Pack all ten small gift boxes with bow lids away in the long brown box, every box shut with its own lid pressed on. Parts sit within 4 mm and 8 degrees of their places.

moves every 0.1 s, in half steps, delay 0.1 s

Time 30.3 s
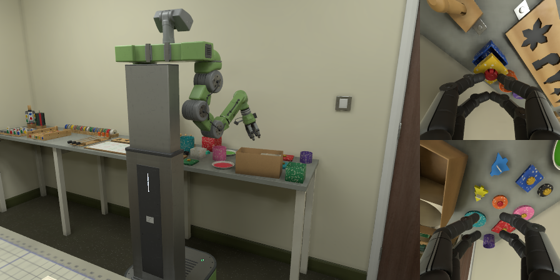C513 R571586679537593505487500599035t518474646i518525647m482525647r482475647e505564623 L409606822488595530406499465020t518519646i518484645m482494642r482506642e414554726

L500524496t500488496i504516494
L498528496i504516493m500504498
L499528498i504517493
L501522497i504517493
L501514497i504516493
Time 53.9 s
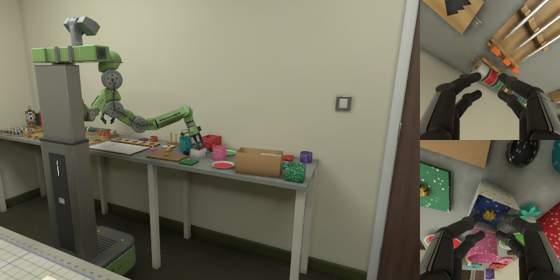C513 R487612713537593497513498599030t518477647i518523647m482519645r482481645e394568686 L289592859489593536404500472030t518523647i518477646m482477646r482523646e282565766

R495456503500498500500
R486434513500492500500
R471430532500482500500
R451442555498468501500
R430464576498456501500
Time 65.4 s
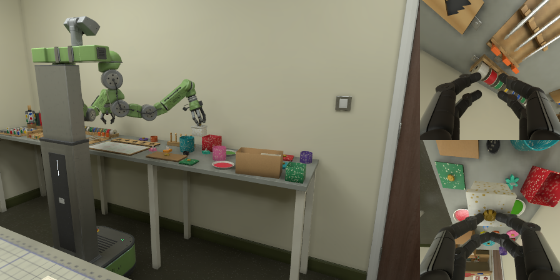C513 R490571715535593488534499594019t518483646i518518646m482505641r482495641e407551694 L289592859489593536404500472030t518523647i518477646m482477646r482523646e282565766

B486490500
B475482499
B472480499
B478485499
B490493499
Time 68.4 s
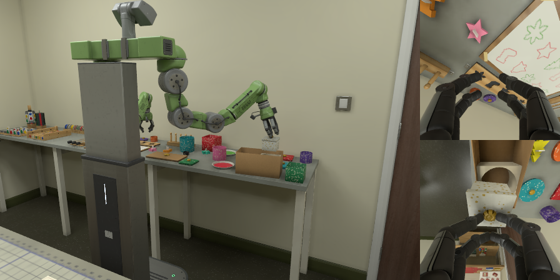C513 R592571619535593488535499594019t518483646i518518646m482505641r482495641e511551597 L392592764489593536404500473030t518523647i518477646m482477646r482523646e387565670

B491454500
B491459499
B493464500
B494470500
B495476500
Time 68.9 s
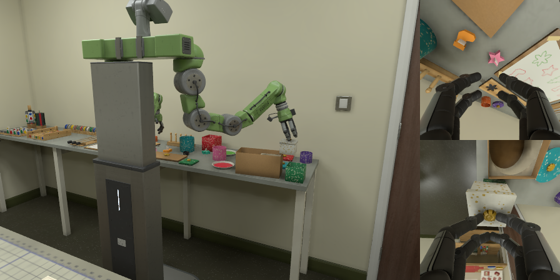C513 R608571605535593488535499594019t518483646i518518646m482505641r482495641e525551586 L409592751490593536404500473030t518523647i518477646m482477646r482523646e401565659

B496483500
B498489500
hold
hold
hold
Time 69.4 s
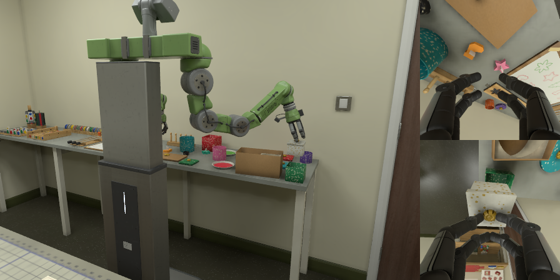C513 R615571600535593488535499594019t518483646i518518646m482505641r482495641e532551580 L415592745490593536404500473030t518523647i518477646m482477646r482523646e408565654

hold
hold
hold
R508512507
R514526520
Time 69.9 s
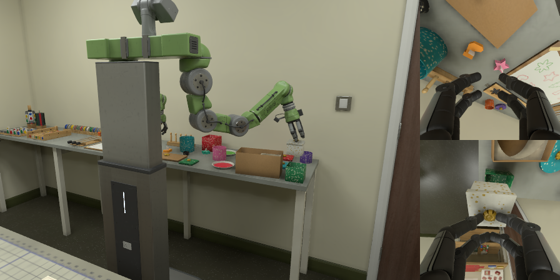C513 R614571600535593488535499594019t518483646i518518646m482505641r482495641e531551580 L415592746490593536404500473030t518523647i518477646m482477646r482523646e407565654

R518548529
R518562527500502500500
R511556517
R503538505
R497524499
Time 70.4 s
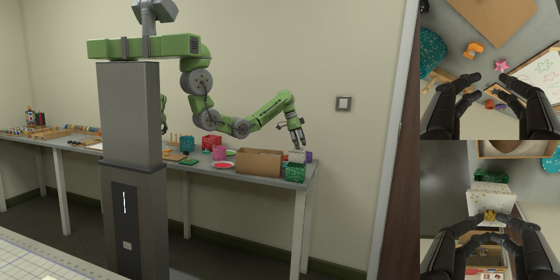C513 R619583606534593487536500593019t518483646i518518646m482505641r482495641e533555583 L415593746490593536404500473030t518523647i518477646m482477646r482523646e408565654

R496522497
R496526497
R497534499
R497542499
R499546498
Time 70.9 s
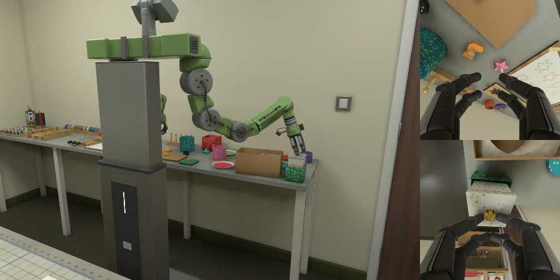C513 R619591606535593487536499593019t518483646i518518646m482505641r482495641e532559582 L415592746490593536404500473030t518523647i518477646m482477646r482523646e408565654

R499548498
R497546499
R496540497
R497534499
R497524499
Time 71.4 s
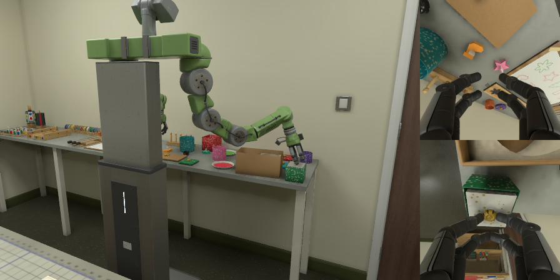C513 R619604606535593487535500593019t518483646i518518646m482505641r482495641e530564581 L415592746490593536404500473030t518523647i518477646m482477646r482523646e408565654

R497516499
R497506499
hold
hold
hold
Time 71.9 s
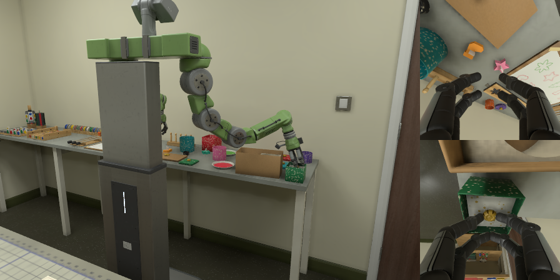C513 R619608606535593487535499594019t518483646i518518646m482505641r482495641e529565581 L415592746490593536404500473030t518523647i518477646m482477646r482523646e408565654

hold
R495498498
hold
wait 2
Rt500513495i501481493m500490495r500510495 L507500488t500502500i500498500m500497500r500503500
R499496498t500499500i500499500m500499500r500501500 L519504475
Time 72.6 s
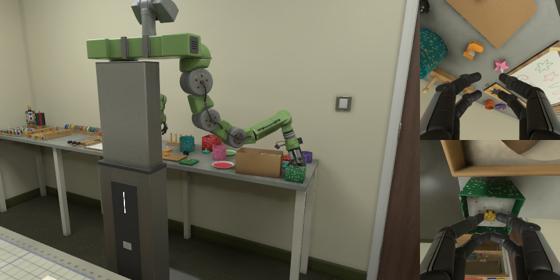C513 R618608606535593487535499594019t518483646i518518646m482505641r482495641e529565581 L415592746490593536404500473030t518523647i518477646m482477646r482523646e408565654

Ri500501500m500501500r500499500 L540510454500502500500r500502500
R499496498t500499500i500501500m500501500r500499500 L557516434
Rt500499500i500501500m500501500r500499500 L576522414500502500500
Rt500498500i500502500m500502500r500498500 L587528404500504500500
R499494498t500495500i500505500m500510502r500490502 L591532400
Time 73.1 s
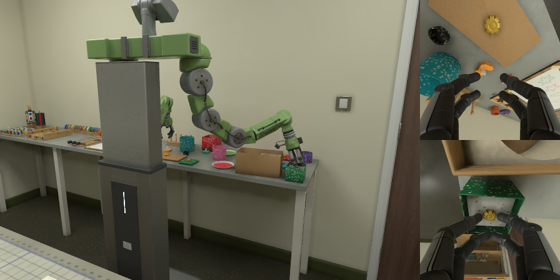C513 R619607606535593487535499594025t518480646i518520646m482507642r482492642e529565581 L429597730490593537403500475034t518525647i518475646m482474646r482525646e411570643

R497492499t500496500m500513504r500487504 L590536398499504498500
R497484499t500498500i500502500m500512504r500488504 L589536399
R496470502m500508502r500492502 L588532402
R495446507500498500500m500505501r500495501 L581524410497504499500
R487428515500494500500m500503501r500497501 L569520422
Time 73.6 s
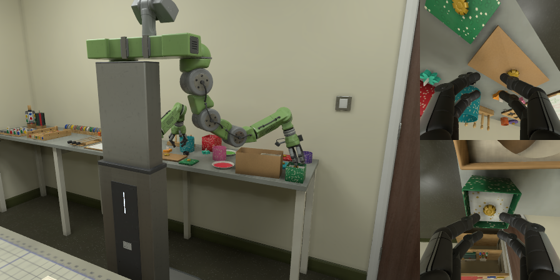C513 R618601607535593488535499594033t518476646i518524647m482522646r482477646e530563582 L455606702491593537403500478034t518525647i518475646m482474646r482525646e414577624

R475424535500488500500 L547514446
R464436558500480500500 L526508467
R449458583498472501500 L511504486
R437480600498466501500
R433492608500464500500
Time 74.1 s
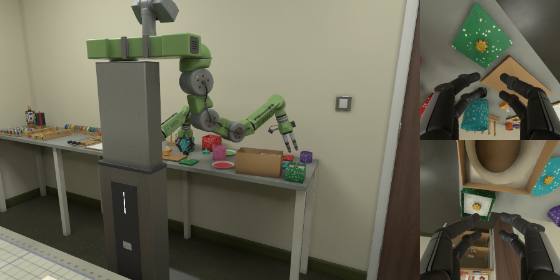C513 R610588621537593493518500598033t518476646i518524647m482524647r482476647e528560586 L463608693492593536402500478034t518525647i518475646m482474646r482525646e415578622

R434496608500464500500 L497498499
R440498596500468500500
R449498578500472500500
R464498553503480501500
R478498533503488501500
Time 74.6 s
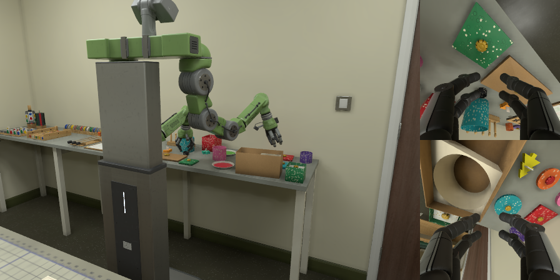C513 R595588646537593503490501599033t518476646i518524647m482524647r482476647e521560594 L463608693492593536402500478034t518525647i518475646m482474646r482525646e415578622

R489498514500494500500
R495498503500498500500
hold
hold
hold
hold
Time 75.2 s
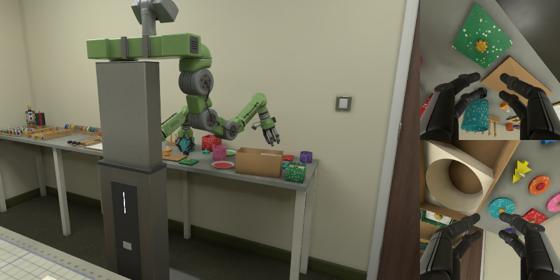C513 R593588649537593505486500599033t518476646i518524647m482524647r482476647e520560595 L463608693492593536402500478034t518525647i518475646m482474646r482525646e415578622

L496500500
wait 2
R497498499
L497498499
L499500498
L505508491
L514518482
L524536471502502499500
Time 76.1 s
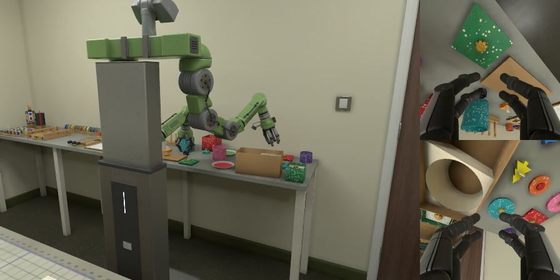C513 R593588649537593505486500599033t518476646i518524647m482524647r482476647e520560595 L463609693492593536402500478034t518525647i518475646m482474646r482525646e415578621

L529550464
L523546469
L513532480
L505520491
L501514497
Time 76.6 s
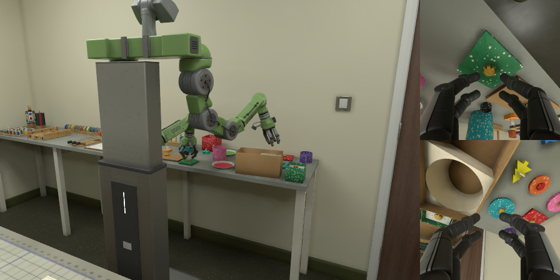C513 R593588649537593505486500599033t518476646i518524647m482524647r482476647e520560595 L469620686492593537402500479034t518525647i518475646m482474646r482525646e414580618

hold
hold
hold
Lt500494500i500505500m500505500r500495500
Lt500489500i500511500m500511500r500489500
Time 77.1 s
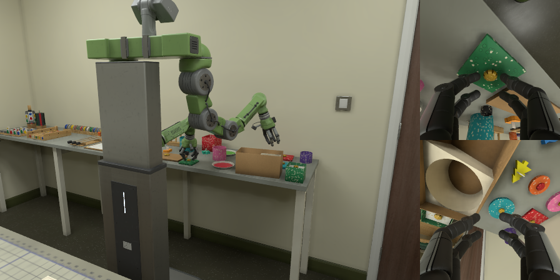C513 R593588649537593505486500599033t518476646i518524647m482524647r482476647e520560595 L470621686492593537402500479034t518525647i518475646m482474646r482525646e414581618

Lt500494500i500511500m500511500r500489500
Lt500497500i500501500m500505500r500495500
Lt500497499i500503499
Lt500486495i500516494m500513495r500487495
Lt500478490i500531486m500526487r500474487
Lt500473486i500538479m500531481r500469481
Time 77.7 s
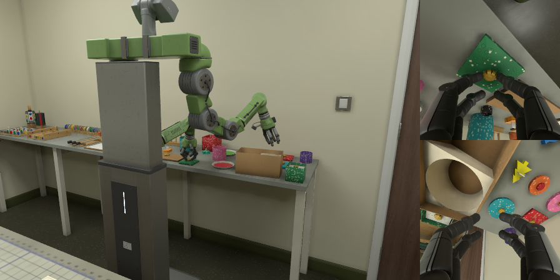C513 R593588649537593505486500599033t518476646i518524647m482524647r482476647e520560595 L469621686492593537402500479020t518517647i518481647m482491644r482509644e414581618

L497498499t500476488i500536481m500520488r500479488
L497496499t501478489i500533483m500518490r500482490
L497488499t501478490i500532484m500517491r500483491
L499478498t500479490m500516491
L504458498500498500500r500484491
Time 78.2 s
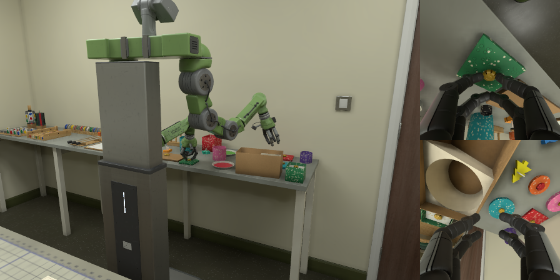C513 R593588649537593505486500599033t518476646i518524647m482524647r482476647e520560595 L469620686492593537402500479019t519516646i518481647m482495642r482505642e414580618

L510434497i500531485m500516492
L512412497t500480491m500515492
L505400497
L499398498
L497404499
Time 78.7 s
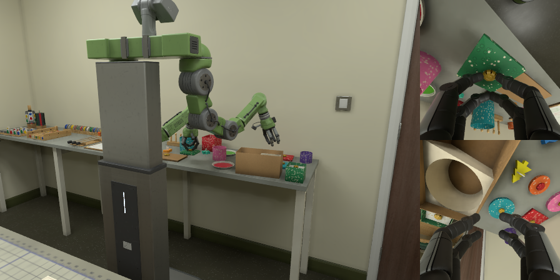C513 R593588649537593505486500599033t518476646i518524647m482524647r482476647e520560595 L472602686492593537402501479019t518516646i518481647m482495642r482505642e419576621

L497422499
R497498499e501502502 L497446499e510458506
L497470499i500530486r500485492
L497488499
hold
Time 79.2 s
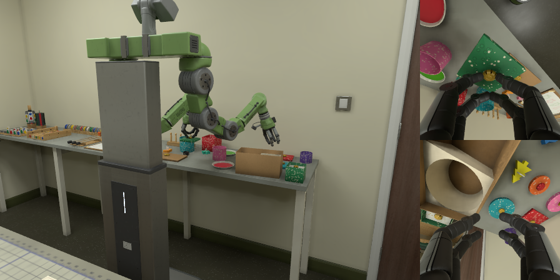C513 R593588649537593505486500599033t518476646i518524647m482524647r482476647e521560595 L471584686492593537402500479019t518516646i518481647m482495642r482505642e423566623

hold
hold
B500497500
B500492500
B500486500
B500481500
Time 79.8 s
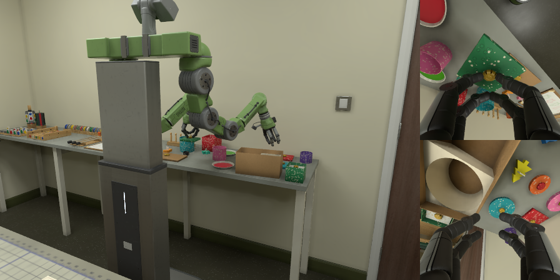C513 R594587649537593505486500599033t518476646i518524647m482524647r482476647e522560595 L472584685492593537402500478019t518516646i518481647m482495642r482505642e424566623

B500475500
B500469500
B500464500
B500459500
B500455500
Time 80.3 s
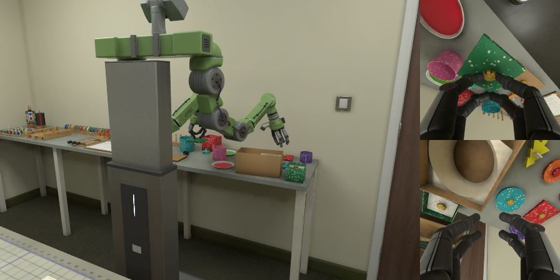C513 R607588643537593505486500599033t518476646i518524647m482524647r482476647e534560588 L485584679492593537402500478019t518516646i518481647m482495642r482505642e436566616

B501451500
B501447500
B500444501
B500441501
B500438500
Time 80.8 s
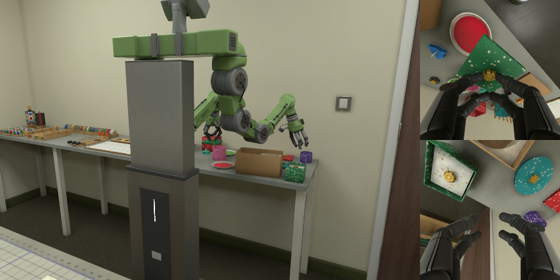C513 R633588629537593505486500599033t518476646i518524647m482524647r482476647e563560574 L511584665492593537402500478019t518516646i518481647m482495642r482505642e465566601

B500436500
B500434500
B500433500
B500433500
B500433500
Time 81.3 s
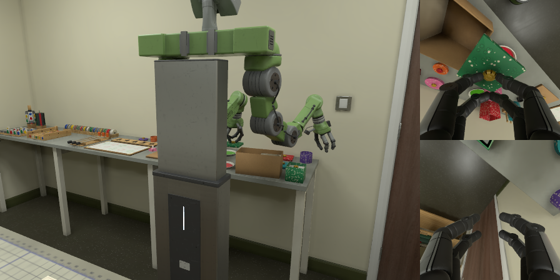C513 R660588615537593505486500599033t518476646i518524647m482524647r482476647e587560561 L538584651492593537402500478019t518516646i518481647m482495642r482505642e489566589

B501433500
Lt500481491i501530485 B501435500
B500437501
B500438501
Lt500480491i501531484 B500440500
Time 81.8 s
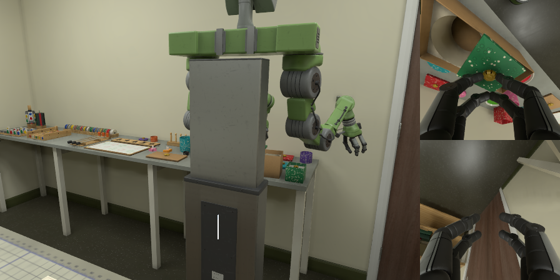C513 R691588599537593505486500599033t518476646i518524647m482524647r482476647e618560545 L569584635492593537402500478019t518516646i518481647m482495642r482505642e520566573

Li501532484m500516491r500484491 B500444500
B500448500
B500451500
B500455500
Li501531484 B500459500
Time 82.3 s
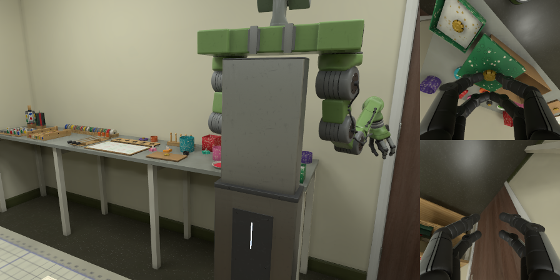C513 R719588584537593505486500599033t518476646i518524647m482524647r482476647e648560529 L597584620492593537402500478019t518516646i518481647m482495642r482505642e550566557

Li501531484 B501464500
Li501531484 B500470500
Li501531484 B500475500
Li501531484 B500481500
Li501531484 B500486500
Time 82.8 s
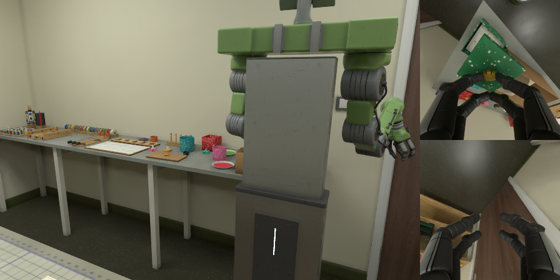C513 R734588577537593505486500599033t518476646i518524647m482524647r482476647e661560522 L612584613492593537402500478019t518516646i518481647m482495642r482505642e563566550

Li501531484 B500492500
Li501531484
Li501531484
Li501531484
Li501531484
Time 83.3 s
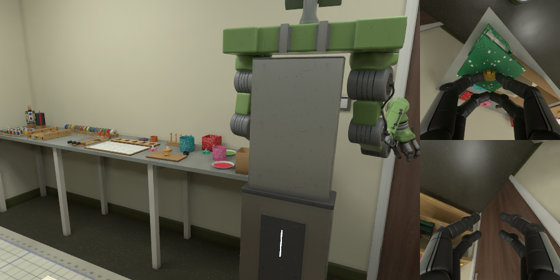C513 R736588576537593505486500599033t518476646i518524647m482524647r482476647e663560521 L614584611492593537402500478019t518516646i518481647m482495642r482505642e565566549

Li501531484
Li501531484
Li502531484
Li502531484
Li502531484
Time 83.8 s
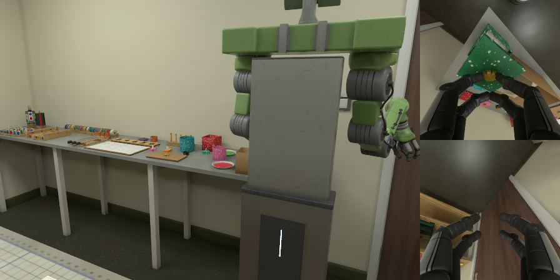C513 R736588576537593505486500599033t518476646i518524647m482524647r482476647e663560521 L614584611492593537402500478019t518516646i518481647m482495642r482505642e565566549

Li502531484
Re505510506 Li502532484
L499508494505502502500i502532484
L504520489511504504500i502531484
L504540489512506506500i502531484e489528481
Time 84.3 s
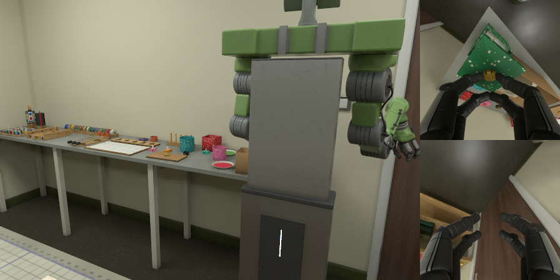C513 R736588576537593505486500599033t518476646i518524647m482524647r482476647e664562522 L614585611492592538402500479019t518516646i518481647m482495642r482505642e565567549

L502560490509504505500i502531484
L499558494505502502500i502532484
L499540498i502532484
L497524499i502532484
L497516499i502531484
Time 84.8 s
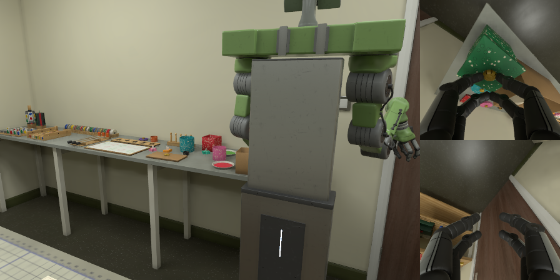C513 R736588576537593505486500599033t518476646i518524647m482524647r482476647e664561522 L615597610490589544402498481019t518516646i518481647m482495642r482505642e562574545

L495512504i502531484
L494512510i502531484
L494512510495500498500i502532484
L495510507489500496500i502532484
L495508504491500495500i502532484
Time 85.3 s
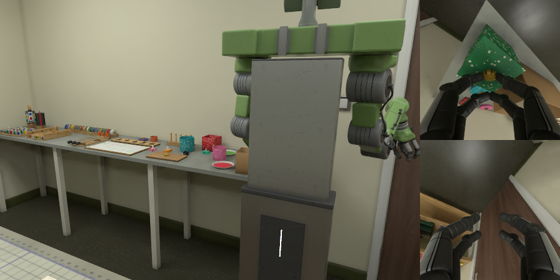C513 R736588576537593505486500599033t518476646i518524647m482524647r482476647e664561522 L614601611491590542402499481019t518516646i518481647m482495642r482505642e561575546

L496512502i502532484
L498518496i502531484
L498524496i502531484
L498526496t500478490i502532483m500517490r500483490
Lt501476488i500533483m500519489r500481489
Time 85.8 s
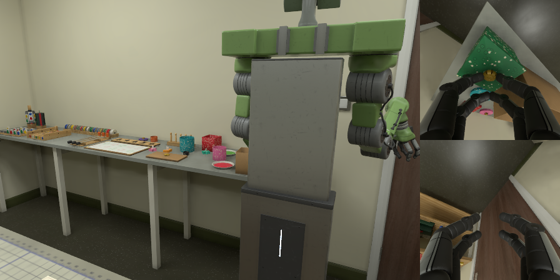C513 R736587575537593505486500599033t518476646i518524647m482524647r482476647e664561522 L614603612493591540402500481019t518517646i518482646m482495642r482505642e561576546

L496524497t501474487i500535481m500521487r500479487
Lt501473487i500537480m500522486r500477486
Rt500499500i500501500m500501500r500499500 Lt501472486m500523485r500477485
R495494509500498500500 L496512497m500523486
R487488520500494500500 L496496497
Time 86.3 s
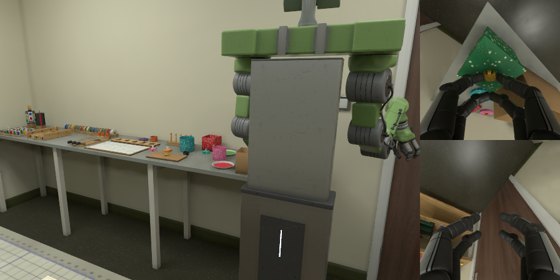C513 R736588575537593505486500599033t518475646i518524647m482524647r482476647e664561522 L614603612493592539402500481019t518517646i518482646m482495642r482505642e561576546

R473476542500486500500m500501500 L496464497
R460464559500478500500 L496422497
R449456569502474499500 L496392497i500538479
R449456569502474499500 L497384499500500500500
R460466555500480500500 L498386514
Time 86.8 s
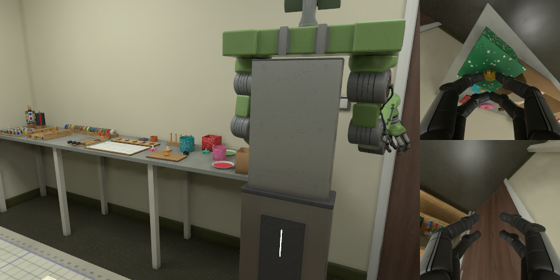C513 R729581588536593510472500596035t518475646i518525647m482525647r482475647e662558528 L614591612492592539402500482019t519517646i518482646m482495642r482505642e564571548

R474478537500488500500 L498394537500502500500
R486490518500494500500 L496418571500504500500
L497446599500506500500
L497470622500508500500
L496488633502510499500
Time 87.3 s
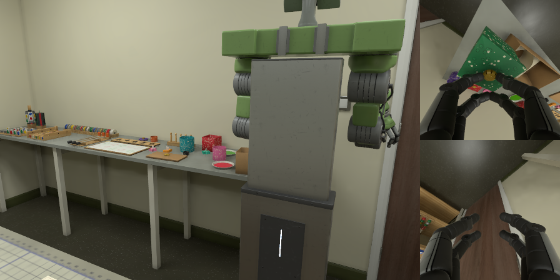C513 R723576597535593514462500592035t518475646i518525647m482525647r482475647e661554532 L614567625493592539401499484019t519517646i518482646m482495642r482505642e571554559

L495496627502508499500
L493498610502506499500
L494496579504506498500
L497496548
L499498521t499473487i501538479
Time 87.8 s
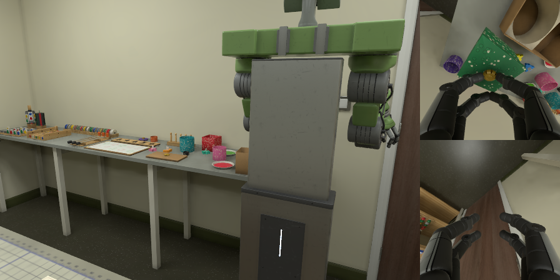C513 R723577597535593514462500592035t518475646i518525647m482525647r482475647e661554532 L613566655495592539400499490019t519517646i518482646m482495642r482505642e577550579

L498498505i501538479
Li501538479
Li502538479r500477486
Li502537479m500522486r500478486
Lt500474487i502537480m500522487e490462489
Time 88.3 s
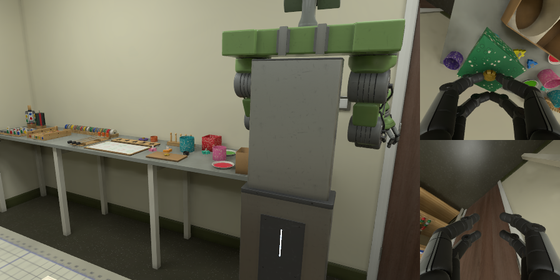C513 R723576597535593514462500593035t518475646i518525647m482525647r482475647e661554532 L613566658496592540400499491019t518517646i518482646m482495642r482505642e577550581

Li502537480r500478487e490462489
L498498496i502537480
Li502537480
Li502536480m500521487e490462489
Li502536480r500479487
Li502536480
Li502536480 B500501500
Li502536480 B502506500
R497498499 Li502537480 B505514500
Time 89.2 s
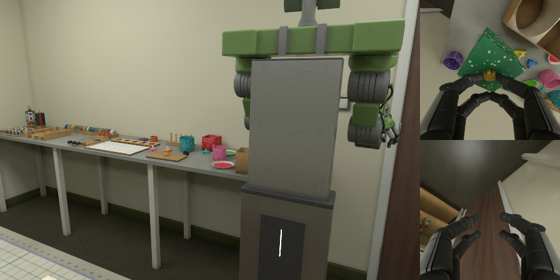C513 R723577597535593514462500592035t518475646i518525647m482525647r482475647e661554532 L614566658496592540400499491019t518517646i518482646m482495642r482505642e577550580

Li502537480 B509523500
Li502537480 B512531500
Li502536480 B515539500
Li502536480 B517546500
Li502536480 B519552500
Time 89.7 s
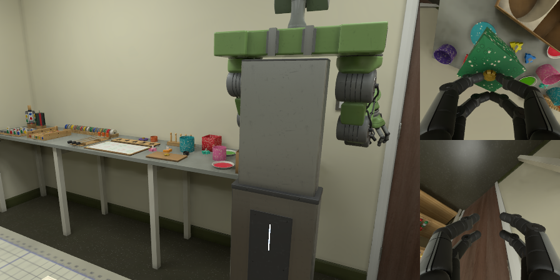C513 R714577607535593514462500592035t518475646i518525647m482525647r482475647e652554543 L605566669496592540400499491019t518517646i518482646m482495642r482505642e568550591

Li502537480 B521557500
Li502537480 B523561500
Li502537480 B524564500
Li502536480 B524567500
Li502536480 B525568500
